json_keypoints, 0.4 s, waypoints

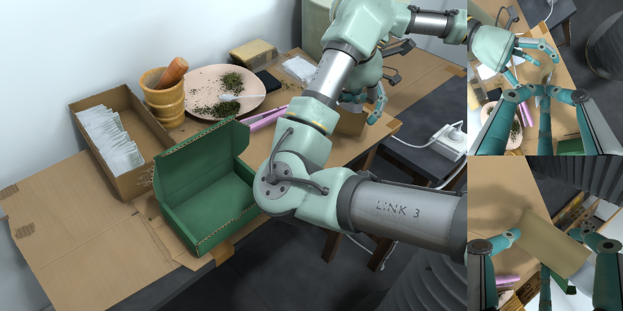R 505 -82 71, -32 64 -70, -31 62 72, 89, tips 0 -52 147, 46 26 146, -45 26 146. L 484 -29 168, 12 -41 -90, -99 -1 -13, 2, tips 0 9 145, 8 -5 145, -7 -4 144. Base. Camera 179 539 619, 54 -43 -72, -64 -77 -2
{"right": {"points": [543.9, -158.1, 155.1, 522.2, -115.4, 32.4, 488.0, -47.7, 110.1], "thumb": [0.0, -52.5, 146.7], "index": [45.5, 26.3, 145.9], "middle": [-44.6, 26.3, 146.3]}, "left": {"points": [468.6, 20.3, 276.1, 472.8, -28.9, 166.2, 494.2, -28.7, 169.0], "thumb": [0.0, 8.9, 145.0], "index": [8.1, -4.6, 144.5], "middle": [-7.2, -4.0, 144.1]}, "base": [0.0, 0.0, 0.000]}

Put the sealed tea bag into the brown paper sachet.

{"right": {"points": [544.5, -159.8, 154.3, 522.1, -115.1, 32.8, 489.1, -49.1, 110.3], "thumb": [0.0, -52.3, 146.7], "index": [44.5, 26.3, 146.9], "middle": [-43.8, 26.3, 145.8]}, "left": {"points": [454.6, 11.8, 272.0, 467.2, -34.7, 161.7, 486.8, -34.0, 165.4], "thumb": [0.0, 7.1, 144.2], "index": [4.2, -2.6, 142.5], "middle": [-4.7, -3.1, 142.9]}, "base": [0.0, -0.1, 0.000]}
